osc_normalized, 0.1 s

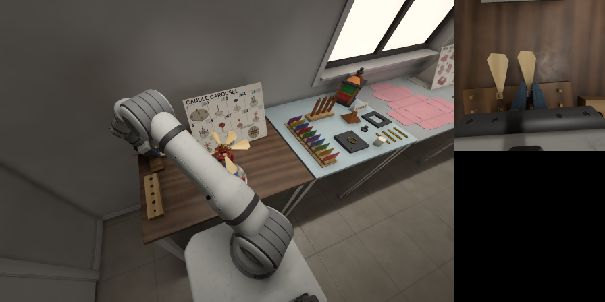R 629 264 44, 4 -34 -94, -99 -11 0, 11. Base. Camera -5 123 728, 59 -22 -78, -36 -93 0

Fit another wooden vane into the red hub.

[0.001, 0.001, 0.004, -0.019, -0.007, 0.000, 0.89, 0.000, 0.000, 0.000]
